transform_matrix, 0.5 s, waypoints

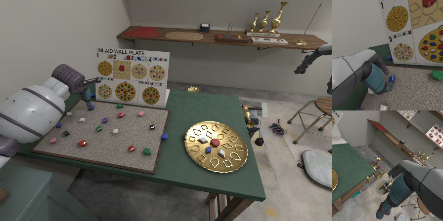R 643 -613 1140, 0 0 -100, 100 0 0, 119, tips 21 -13 152, 30 130 154, 6 130 155. L 875 329 919, 4 1 -100, -92 -40 -4, 17, tips 21 -32 153, 23 -84 155, 9 -54 93. Base. Camera 206 -9 1433, 74 -8 -67, -11 -99 0
right matrix: 0.000 1.000 0.000 0.643 1.000 0.000 -0.001 -0.613 -0.001 0.000 -1.000 1.140; gripper: 0.119; thumb: 0.021 -0.013 0.152; index: 0.030 0.130 0.154; middle: 0.006 0.130 0.155
left matrix: 0.401 -0.915 0.036 0.875 -0.916 -0.401 0.011 0.329 0.005 -0.038 -0.999 0.919; gripper: 0.017; thumb: 0.021 -0.032 0.153; index: 0.023 -0.084 0.155; middle: 0.009 -0.054 0.093
base: 0.000 0.000 0.000

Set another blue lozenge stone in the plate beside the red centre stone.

left matrix: 0.424 -0.905 0.040 0.879 -0.906 -0.423 0.018 0.334 0.001 -0.044 -0.999 0.913; middle: 0.009 -0.054 0.092
